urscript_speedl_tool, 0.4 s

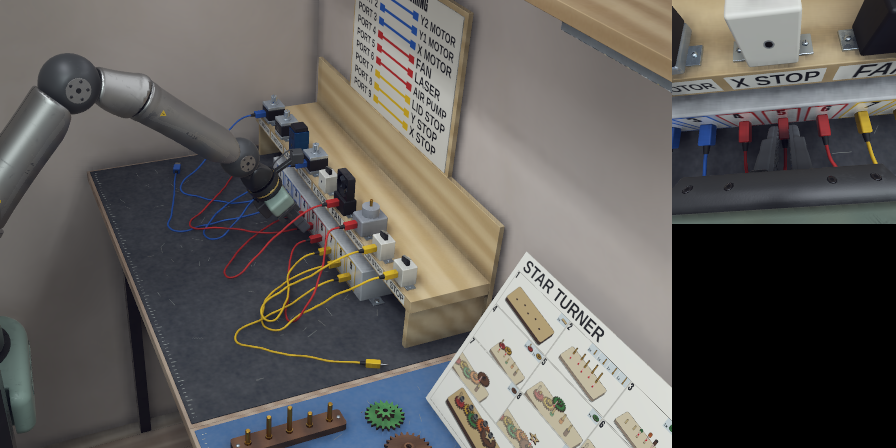R -28 984 1539, 54 80 24, 40 1 -92, 12. Camera 1025, 2 54 84, 100 -4 0

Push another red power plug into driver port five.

speedl(in_tool([-0.001, -0.001, 0.000, -0.01, 0.00, -0.02]), a=5)
rq_move(194)
